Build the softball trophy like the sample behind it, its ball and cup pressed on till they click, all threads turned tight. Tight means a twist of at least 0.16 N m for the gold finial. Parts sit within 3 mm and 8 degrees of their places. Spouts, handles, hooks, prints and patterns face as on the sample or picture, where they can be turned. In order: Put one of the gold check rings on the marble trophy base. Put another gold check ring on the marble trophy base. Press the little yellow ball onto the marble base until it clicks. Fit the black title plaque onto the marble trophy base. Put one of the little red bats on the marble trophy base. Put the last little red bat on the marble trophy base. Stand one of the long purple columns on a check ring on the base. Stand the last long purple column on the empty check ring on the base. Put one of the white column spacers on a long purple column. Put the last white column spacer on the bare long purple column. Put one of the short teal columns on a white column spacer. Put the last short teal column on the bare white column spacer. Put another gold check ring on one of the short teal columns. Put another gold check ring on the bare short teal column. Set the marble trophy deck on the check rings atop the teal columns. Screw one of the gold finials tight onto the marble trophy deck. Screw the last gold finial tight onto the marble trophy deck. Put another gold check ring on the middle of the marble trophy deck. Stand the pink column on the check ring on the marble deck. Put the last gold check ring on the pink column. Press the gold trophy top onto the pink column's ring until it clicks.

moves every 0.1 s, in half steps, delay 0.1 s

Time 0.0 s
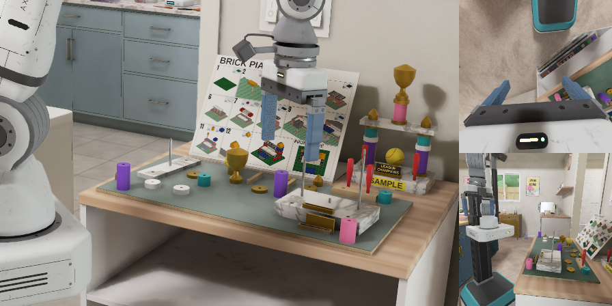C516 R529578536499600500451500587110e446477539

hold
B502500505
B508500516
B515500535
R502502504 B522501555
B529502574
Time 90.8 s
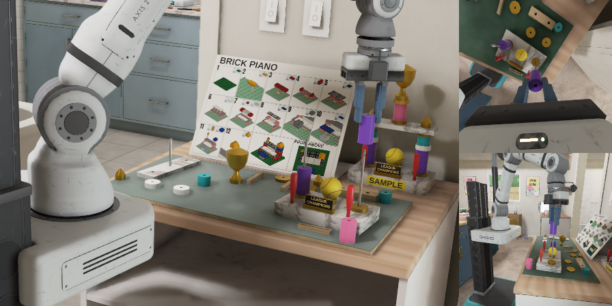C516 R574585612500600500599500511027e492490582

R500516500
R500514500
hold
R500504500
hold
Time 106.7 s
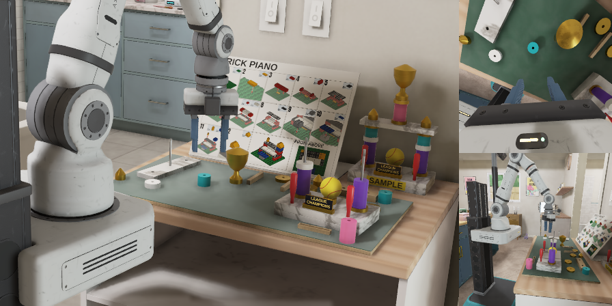C516 R495613645500600500599500512049e461482596

R400556530
R410550528
R424542522
R448528517
R468518511
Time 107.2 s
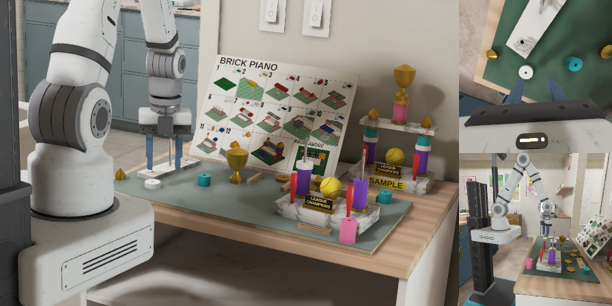C516 R471626652500600500599500512049e455486608

R486508506
hold
R500500500
hold
hold
hold
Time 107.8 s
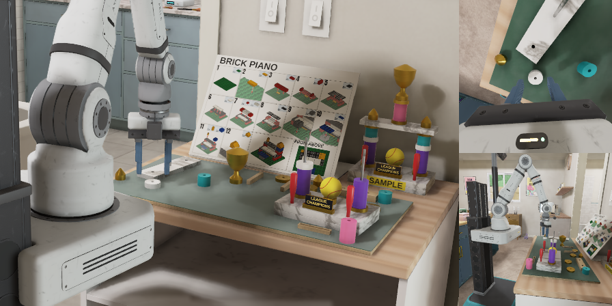C516 R467628653500600500599500512049e454487611

hold
R500508500
R500518500
R500528500
R500530500
R499526499
R500516500
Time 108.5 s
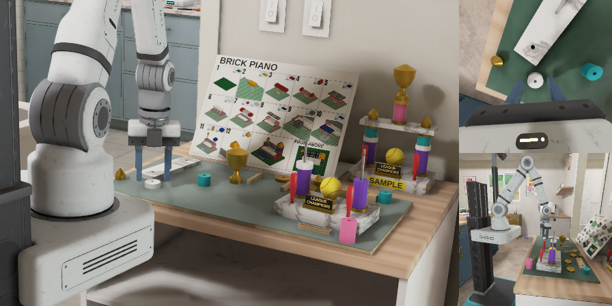C516 R467633653500600500599500512049e455490615

R500508500
hold
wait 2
R500500500500500500480
hold
hold
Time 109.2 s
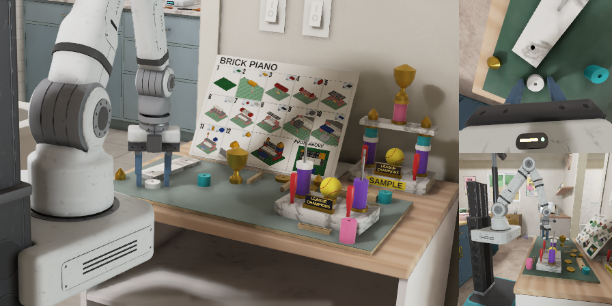C516 R467636653500600500599500512049e456491617

hold
hold
hold
hold
R500498500500500500494
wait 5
R501486499
R506470497
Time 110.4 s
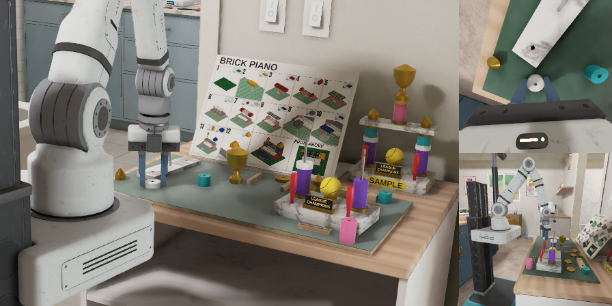C516 R467635653500600500599500512034e456491617

R522448488
R543434480
R567428473
R581432467
R591438462
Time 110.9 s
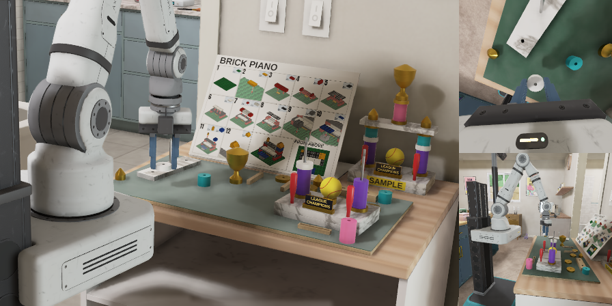C516 R475623650499600500599501512034e456484605

R598444460
R601448460
R602454459
R602456459500500497500
R604458458
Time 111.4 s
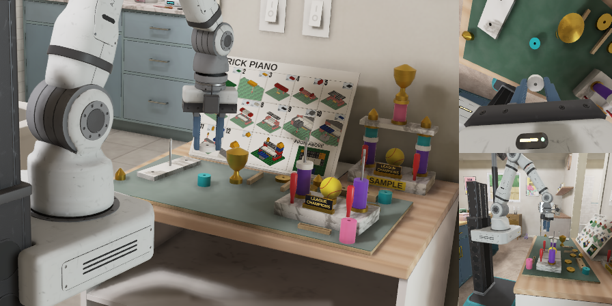C516 R499609640499600500599501512034e461480591

R605460459
R605462459
R605464459
R606466457
R606468457
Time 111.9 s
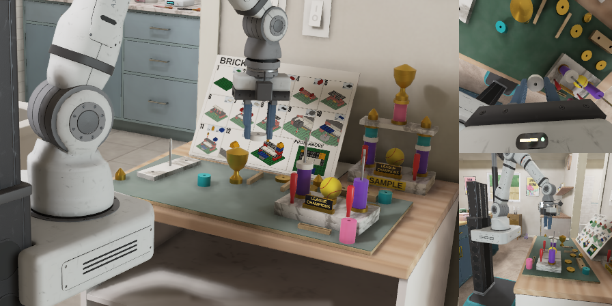C516 R525598629499600501599500511034e468480585

R609470457
R608472456
R608476456
R606480457499502499500
R605482459
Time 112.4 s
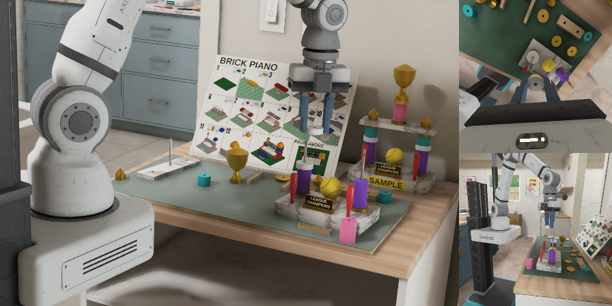C516 R552591618499600501599501512034e480484583

R592490463
R576498470
R549508480
R528510488
R510508495
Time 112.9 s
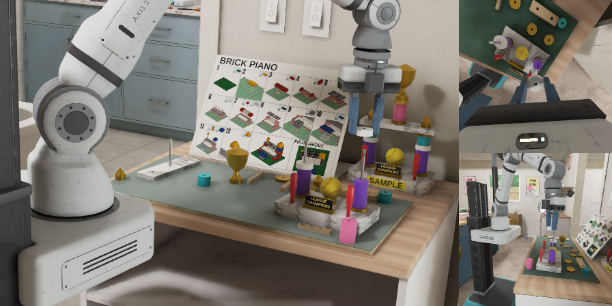C516 R573590609500600500599500511034e493491582

R503502500
hold
hold
R500500500
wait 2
R499506510
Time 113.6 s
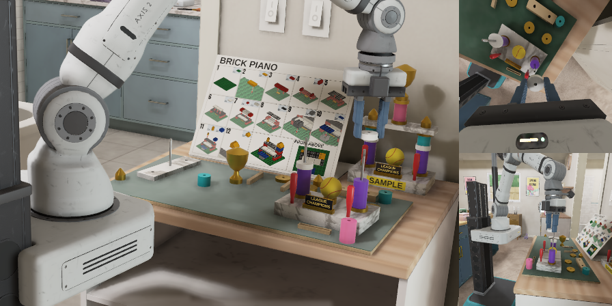C516 R574591609500600500599500511034e494492582

R496514518
R496522521
R497526511
R499524504
R499522501
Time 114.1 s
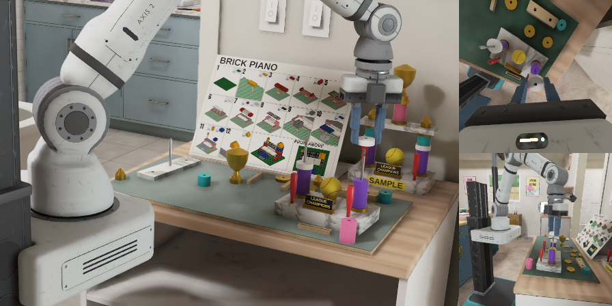C516 R574595612500600500599500511034e495493584

R499520501
R500524500
R500538500
R501554499
R500560500
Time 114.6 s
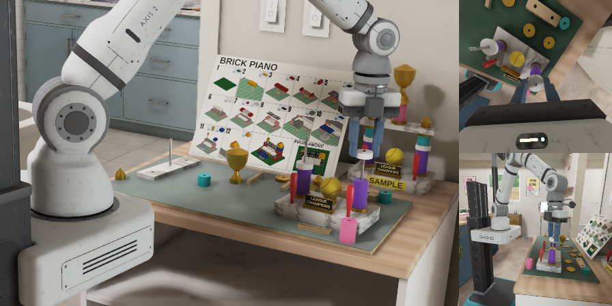C516 R574603612500600500599500511034e498495585

R500554500
R500538500
R500524500
R500510500
hold
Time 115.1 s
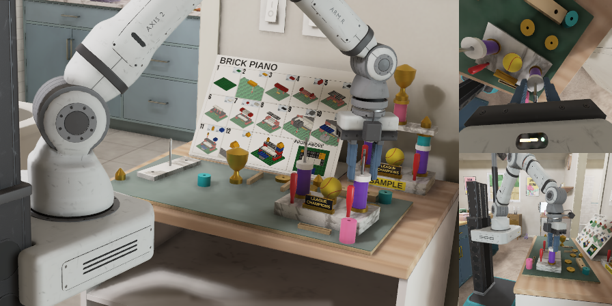C516 R574613612500600500599500511034e502499586

R500502500
hold
hold
R500502500500500500511
hold
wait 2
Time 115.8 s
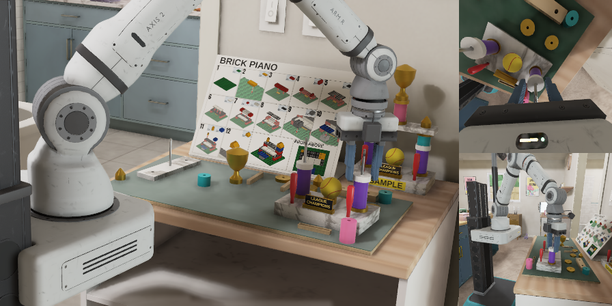C516 R574614612500600500599500511045e503499586

hold
hold
R500486500
R500470500
R500444500
R500426500
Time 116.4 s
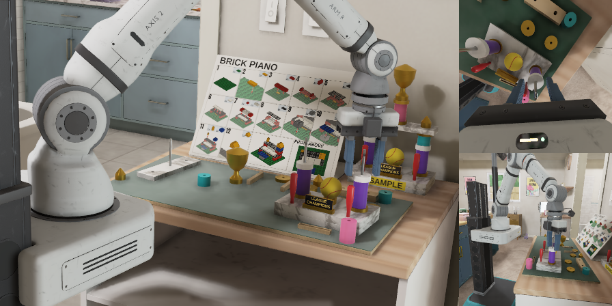C516 R574610612500600500599500511045e502498586

R499426499
R500438500
R506460511500498500500
R515478525500494500500
R524498539500482500500
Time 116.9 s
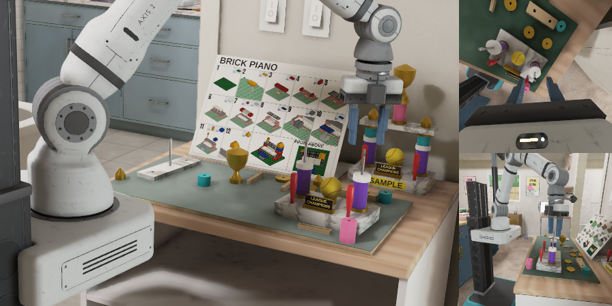C516 R574595613500600500599500512045e496493584

R531510549500472500500
R533518550500464500500
R528522546500462500500
R525524543500462500500
R525526540500462500500
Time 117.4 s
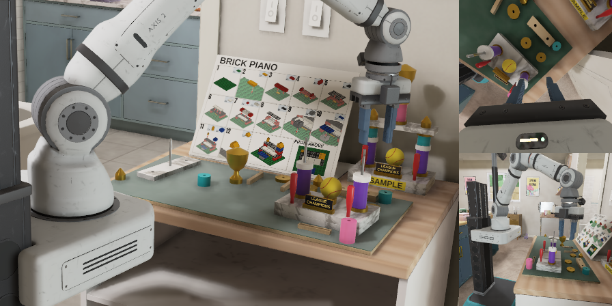C516 R582598625500600500593500537045e502500590

R525530540500460500500
R525532540501460499500
R524532539501460499500
R524534536501462499500
R521538533500462500500
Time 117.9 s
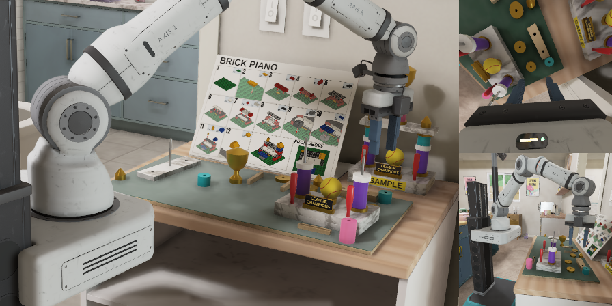C516 R588606635500600500574500567045e509510597

R519540532500462500500
R519542529499460499500
R516546526500462497500
R515552522501468499500
R510554518500474500500
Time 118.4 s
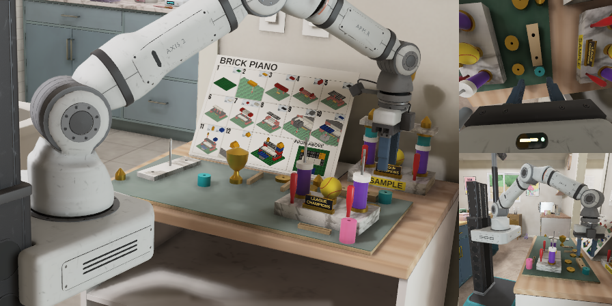C516 R593617642500600500548500588045e515521603

R509546511500484500500
R503532506
R500514500
hold
hold
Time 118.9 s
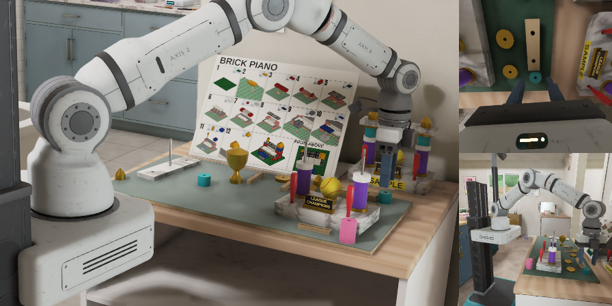C516 R594626644500600500540500592045e518528605

R500498500
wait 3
R500510500
R500524500
R500538500
R500542500
